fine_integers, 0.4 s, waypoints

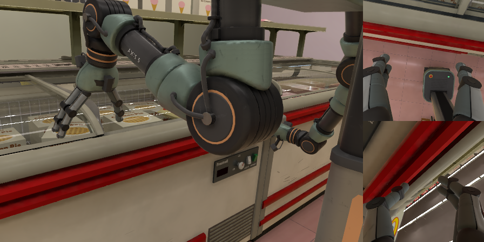R 375 -491 784, 99 -10 0, 8 76 65, 58, tips 0 -38 145, 12 36 147, -12 36 147. L 398 240 930, 34 0 -94, 0 -100 0, 126, tips 0 75 145, 12 -74 147, -12 -74 147. Camera -175 551 1131, 66 -70 -29, -72 -70 4
37508,-49083,78371,6228,14611,4675,5753,0,-3815,14542,1152,3649,14707,-1151,3648,14691,39781,24029,92987,30930,20,5449,12610,0,7515,14544,1152,-7409,14653,-1152,-7409,14653

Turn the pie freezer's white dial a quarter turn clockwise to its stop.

37495,-49074,68912,6234,14612,4674,5741,0,-3823,14539,1151,3602,14719,-1151,3681,14695,39817,23993,83575,30915,19,5440,12610,0,7516,14543,1152,-7410,14652,-1152,-7410,14652
